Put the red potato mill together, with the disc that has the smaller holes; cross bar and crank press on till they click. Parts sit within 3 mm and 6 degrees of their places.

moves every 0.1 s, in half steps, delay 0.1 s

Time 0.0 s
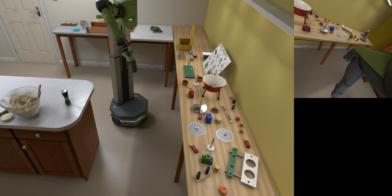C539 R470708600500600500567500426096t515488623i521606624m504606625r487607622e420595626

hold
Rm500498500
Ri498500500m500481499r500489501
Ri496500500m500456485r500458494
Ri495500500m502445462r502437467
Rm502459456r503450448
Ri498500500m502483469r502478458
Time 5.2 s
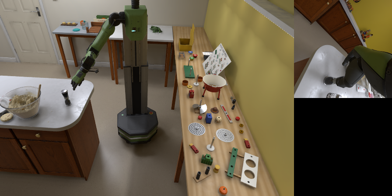C539 R366720546458589518461500408029t515517624i515577625m506544574r490540566e384692632

B537498458
R502498504 B528499471
R502498502500498500500 B517499481
B507499492
R502496504 B505499499
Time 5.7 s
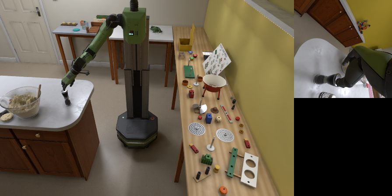C539 R352721544461589523450500413029t515517624i515577625m506544574r490540566e380692627

B511499501
B522499503
B531499506
B540500510
B547500512
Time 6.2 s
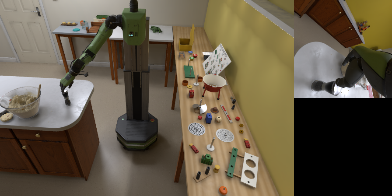C539 R352720535460589522451500413029t515517624i515577625m506544574r490540566e379692619

B553500512
B559500512
B564501514
B568501515
B571501515
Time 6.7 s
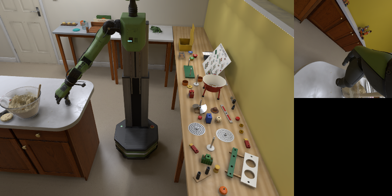C539 R356720501460589521454500411029t515517624i515577625m506544574r490540566e380692588

B574501514
B574502514
B573502514
B571502512
B569501510
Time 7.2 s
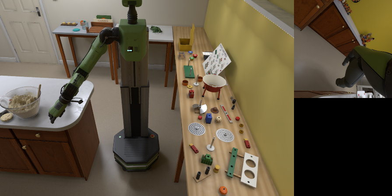C539 R363720457459589519458500409029t515517624i515577625m506544574r490540566e383692546

B565501509
B560501509
B554501508
B548501506
B541501505
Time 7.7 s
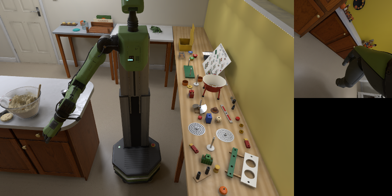C539 R369720421458589518461500408029t515517624i515577625m506544574r490540566e387692509

B533501504
B524501502
B514501500
B506501500
B501501502
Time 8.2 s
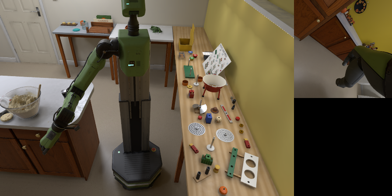C539 R372721406458589518462501407029t515517624i515577625m506544574r490540566e389692492

B500501507
B500501514
B501501521
R503500494 B501501527
B501501533
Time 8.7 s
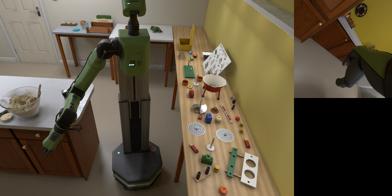C539 R378720402457589516466500406029t515517624i515577625m506544574r490540566e391692489

B501501538
B502501543
R502500500 B502501547
B502501552
B502501557
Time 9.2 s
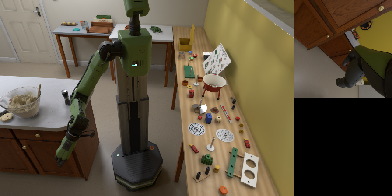C539 R400720387455589509481500402029t515517624i515577625m506544574r490540566e399692475

B502501562
R502498501 B502501566
B502501570
R503500499 B502501574
B502501577
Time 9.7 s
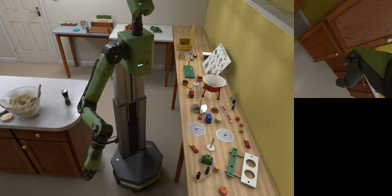C539 R438720371455589498505500400029t515517624i515577625m506544574r490540566e415692457

B503501580
B503501582
B503501584
B502501586
B502501588
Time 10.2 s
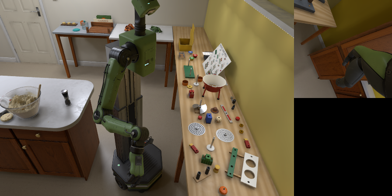C539 R490720364457589485534500406029t515517624i515577625m506544574r490540566e442692440

R501498502 B502501589
B503501590
B503501590
B503501589
B502502587
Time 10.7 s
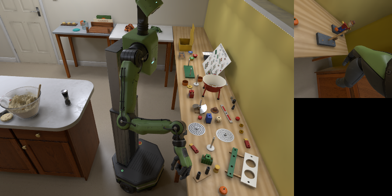C539 R545720375464589472562500422029t515517624i515577625m506544574r490540566e476692432

B502502587
B502502587
B502502585
B502502582
B502502579
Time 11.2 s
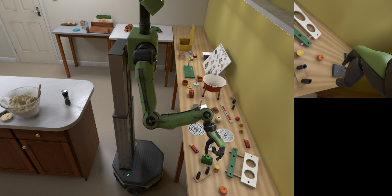C539 R593720402475589462583500445029t515517624i515577625m506544574r490540566e509692434

B502502577
B502502573
B501502570
B501502566
B501502563
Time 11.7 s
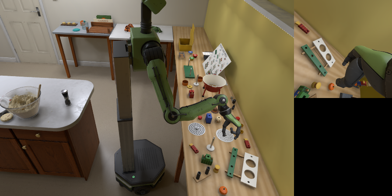C539 R625720435485589457595500469029t515517624i515577625m506544574r490540566e537692444

R498500500 B502502559
B501502553
B501502547
B501502542
B501502538
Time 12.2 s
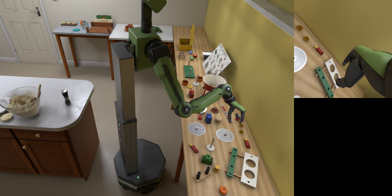C539 R643720464494589455599500488029t515517624i515577625m506544574r490540566e555692456

B501502532
R500500500 B501502526
B501502520
R498500499 B500502514
B500502509
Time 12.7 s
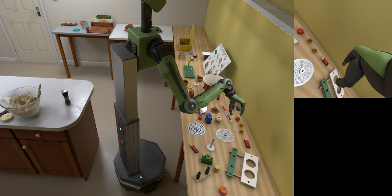C539 R649720480499589454600500498029t515517624i515577625m506544574r490540566e563692464

hold
R498500499
hold
hold
hold
R500502500 B500500500
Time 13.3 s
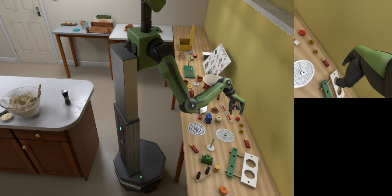C539 R649720481499589454600500499029t515517624i515577625m506544574r490540566e564692465

R500512500e500512500
R499526502e500528500
R499542502e500542500
R502552501e497546501
R500554500e497546501
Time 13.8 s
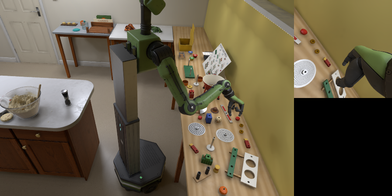C539 R649725481499589454600500499029t515517624i515577625m506544574r490540566e564697465

R500550500e497546501
R499546502e500546500
R499548502e500546500
R499548502e500546500
R500546500e500546500
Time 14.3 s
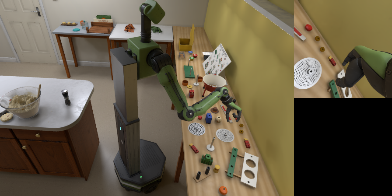C539 R649739481499589455600500499029t515517624i515577625m506544574r490540566e563709465

R500540500e502544501
R500528500e504538500
R499514502e503522499
hold
hold
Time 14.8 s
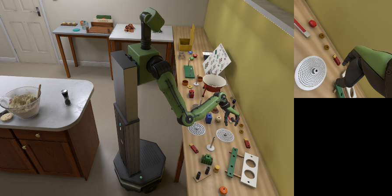C539 R649748481499589454600500499029t515517624i515577625m506544574r490540566e564720465

R500500500
hold
R500502500
R500520504500494500500
R498542508500486500500
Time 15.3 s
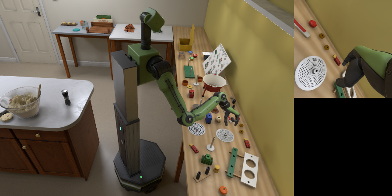C539 R649748481500589454600500499029t515517624i515577625m506544574r490540566e564719465

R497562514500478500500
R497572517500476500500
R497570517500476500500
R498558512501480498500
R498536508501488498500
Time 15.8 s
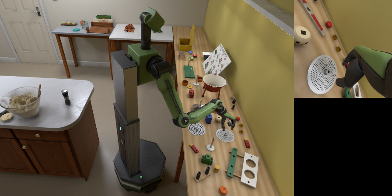C539 R649764485508589455598501518029t515517624i515577625m506544574r490540566e558723466

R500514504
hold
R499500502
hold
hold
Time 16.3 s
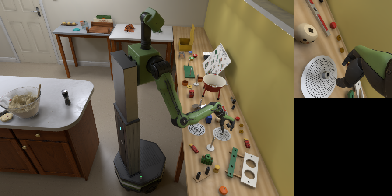C539 R649767486510589456598500522029t515517624i515577625m506544574r490540566e556725467

R500500500
hold
R490496506500498500500
R464482519500496500500
R440480528499490502500
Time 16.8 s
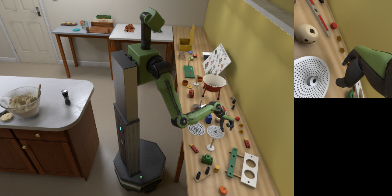C539 R648767486510589456597500523029t515517624i515577625m506544574r490540566e555725466

R433500533499482502500
R445518529500480500500
R471518516500488500500
R493508505500496500500
hold
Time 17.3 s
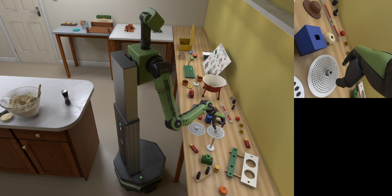C539 R636767492515589457594500534029t515517624i515577625m506544574r490540566e546726462

hold
hold
R491512504500494500500t500503500i500498500
R484526507500488500500t500505500i500496500
R485532506500488500500t500505500i500496500
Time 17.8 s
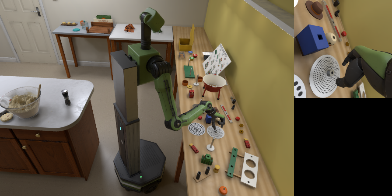C539 R635769493516589458593501537027t515518624i515577625m506544574r490540566e545726462

R491530504500490500500t500504500i500496500
R496530502500492500500t500504500i500496500
R499528502500494500500i499496500
R500516500t500504500i499496500
Rt500504500i500496500
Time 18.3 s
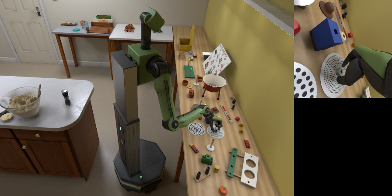C539 R633776494519589459590501544018t515524624i515571625m506544574r490540566e541728463

Rt500504500i500495500
R499500502t500504500i500495500
Rt500504500i500495500
Rt500504500i500495500
R500500500t500499500i500495500
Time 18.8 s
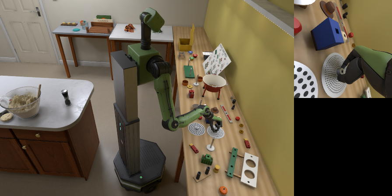C539 R633777494520589459590501544010t515530625i515564626m506544574r490540566e541728463

Rt500503499i500496499
R500494500t501509497i502492497m500500497r500500498
R500468500500508500500t502516496i502488496r500500497
R502434501500516500500t501515496i502488496m500500497r500500497
R503406502500522500500i502487496m500500497r500500497
R502392504500526500500m500500497r500500497
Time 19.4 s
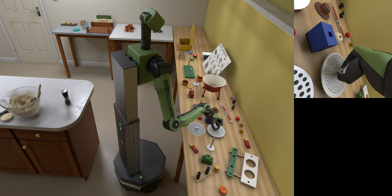C539 R633770494517589458592501539007t516532624i516563625m506544571r490540563e542727462

R503388506500528500500m500500497r500500497
R503390511500524500500m500500497r500500497
R505398528500510500500
R507410548499496502500m500500497r500501497
R510432568499478502500
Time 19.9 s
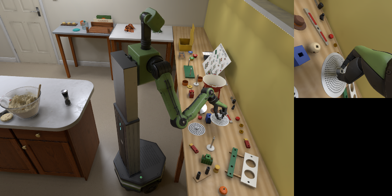C539 R634743497509589456598500521007t516531624i516562625m506544567r490540559e555724466

R511456582500466500500m500500497
R512478589500462500500m500501498r500501499
R511492591500460500500
R512498592500462500500
R511500594500464500500
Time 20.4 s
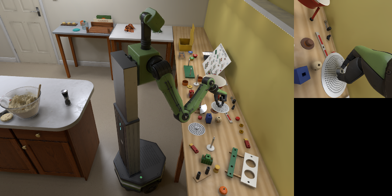C539 R637732517520589460589501546007t516531624i516562625m506545563r490542556e561729485

R511500594500466500500
R511502594500466500500
R512502592501468498500
R512500592501470498500
R512500592500472500500
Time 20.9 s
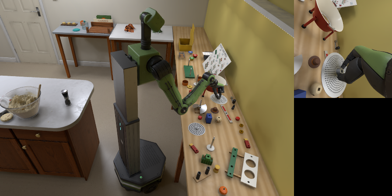C539 R641733541532589468570501571007t516531624i516562625m506545563r490542556e562731507

R511500594500472500500
R511500594500474500500
R511500594503476499500
R511500594503476499500
R512500592500478500500
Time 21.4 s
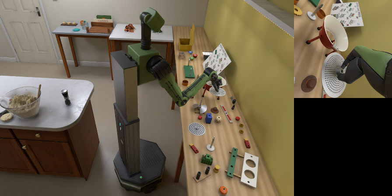C539 R646733565539589476551501586007t516531624i516562625m506545563r490542556e564727525

R512500592500478500500
R512500592500480500500
R512500592501482498500
R512498592501482498500
R511500594500484500500
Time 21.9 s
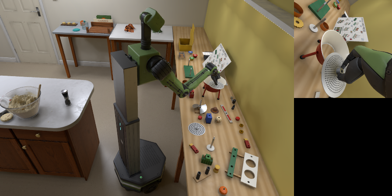C539 R650733589542589484534501594007t516531624i516562625m506545563r490542556e567718540

R511500591502486501500
R510500584501488498500
R508498571501490498500
R504498541
R500498516
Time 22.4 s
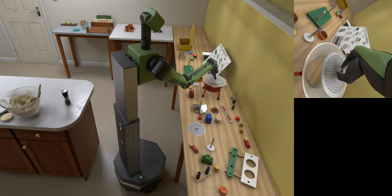C539 R654734611544589489522501598007t516531624i516562625m506545563r490542556e573706551

hold
hold
R497524498501500498500
R498550496502502497500
R498568495
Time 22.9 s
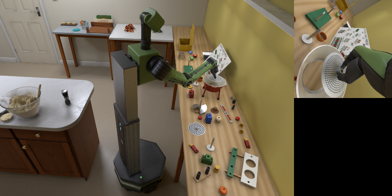C539 R654735613545589490521500598007t516531624i516562625m506545563r490542556e573705551

R500568496501504498500
R501568498
R500564500
R497548501500502500500
R497532501
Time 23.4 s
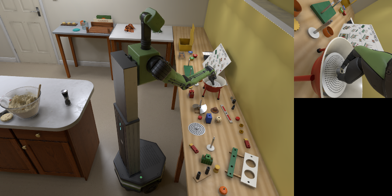C539 R654753613545588490523499597007t516531624i516562625m506545563r490542556e571708549

R500520500
R500516500
R497510501
hold
hold
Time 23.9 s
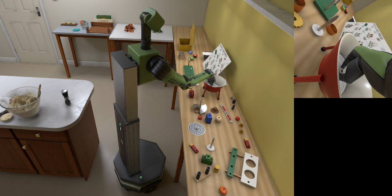C539 R654759613545589490524499597007t516531624i516562625m506545563r490542556e572708549

hold
R500500500
Rt501506498i501493498
Rt500501500i500500501
Rt500499500i500502500
Rt500497500i500503500
Rt500496500i500503499
Rt500492500i500507500m500499503r500499502
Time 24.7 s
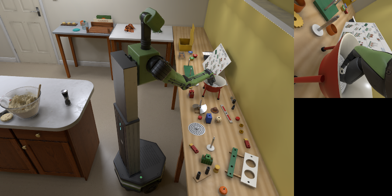C539 R653759613545589490524499597011t516529624i516565626m506545563r490542556e572708549

Rm500499506r500499505
Ri499504500m500500506r500498506
Rm500500506r500499506
Ri499501500m500500505r500500505
R500482500m500499504r500500503
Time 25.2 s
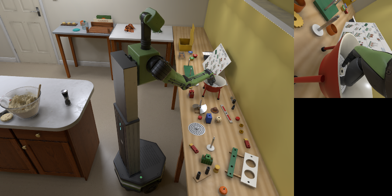C539 R653759613545589490524499597021t515522624i515572625m506544571r490540563e572708549

R500448500m500500502r500500502
R500416500500498500500m500500501
R500400500500496500500
R500400500
R500410500500498500500
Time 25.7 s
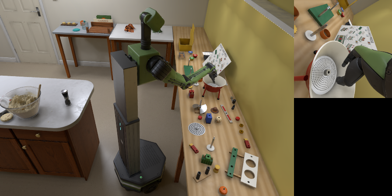C539 R653741613546589491522499598022t515521624i515573626m506543574r490540566e571708550

R500436500
R500468500
hold
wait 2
Rt500499500i500501500m500500501
Rt499492502i501510502m499501512
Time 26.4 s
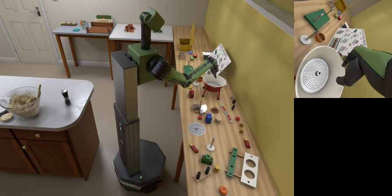C539 R653731613545589491521499598022t515521624i515573626m506543574r490540566e573705551

Rt499480502i502521501m498511532
Rt500472499i505525499m498539546
Rt501475497i507522497m500559537
Ri506513497m502545517
Rm502527502
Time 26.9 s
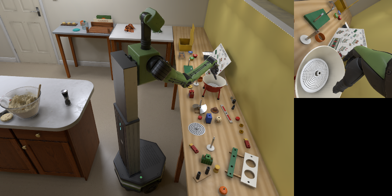C539 R653731613545589491521499598080t515494625i520600626m504579623r490540566e573705551

Rm501510500
Ri501503499m500506500
R492500486503504502500t499508501i501494500m500489500
R478500462508512507500t499516502i501490500m500489500
R464500438515522511500t500515501i500489500m500489500
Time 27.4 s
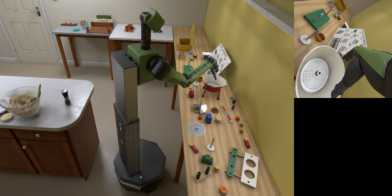C539 R653730612545589491522498597096t515490623i524602626m506603626r490540566e572706551

R454498423519530511500t500512500i500490500m500488500
R446500412523534513500t500510500i500489500m500488500
R443502406525538512500t500512500i500490500m500488500
R441502402526540510500t500511500i500490500m500488500
R442502400527540509500t500510500i500490500m500489500
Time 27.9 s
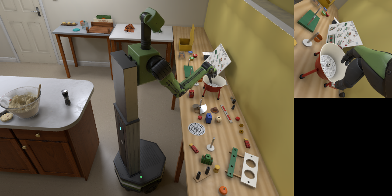C539 R640730593535594498548484587057t515511625i524582626m506583626r490540566e559723540

R442502400527540509500t500502500i500495500m500494500
R442504400527538506500t500502500i500496500m500497500
R441508405523536508500t500501499i500497499m500498499
R445518411518534513500t500507499i500495499m500496499r500500499
R453534421509530521500t500502500i500499500m500499500r500501500
